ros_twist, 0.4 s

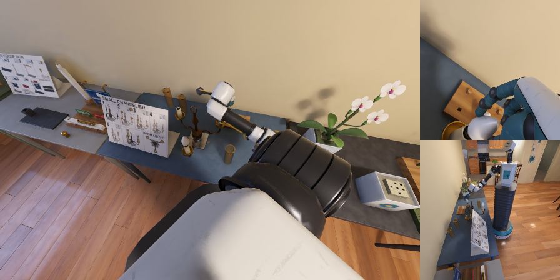R 390 -485 984, 0 0 -100, 50 -87 0, 5, tips -2 33 124, 32 60 125, 7 45 69, -10 41 62, -22 40 56. Base. Head -44 57. Camera 40 -54 1547, 39 -37 -84, -70 -72 0

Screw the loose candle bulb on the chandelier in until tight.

twist: {linear: {x: 0.000, y: 0.000, z: 0.000}, angular: {x: 0.00, y: 0.00, z: 0.00}}
gripper: {position: 0.000}
thumb: {thumb_x: 0.018, thumb_y: -0.002, thumb_z: -0.002}
index: {index_x: -0.009, index_y: 0.000, index_z: -0.002}
middle: {middle_x: 0.000, middle_y: 0.000, middle_z: 0.000}
ring: {ring_x: 0.000, ring_y: 0.000, ring_z: 0.000}
little: {little_x: 0.000, little_y: 0.000, little_z: 0.000}
cmd_vel: {linear: {x: 0.000, y: 0.000}, angular: {z: 0.000}}
head: {pan: 0.00, tilt: 0.00}
